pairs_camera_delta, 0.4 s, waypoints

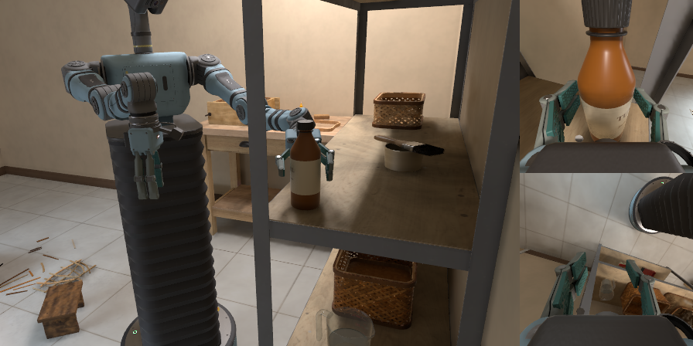R -252 31 921, 4 94 33, 7 -33 94, 65. L 98 -6 833, -5 56 -83, -100 1 6, 89. Camera 1454, -4 -94 -33

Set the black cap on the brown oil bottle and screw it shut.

R: position x=+0 y=+0 z=+0 | L: position x=+3 y=-20 z=+23 rotation rx=-0.1 ry=+0.4 rz=+0.6 grip=+9
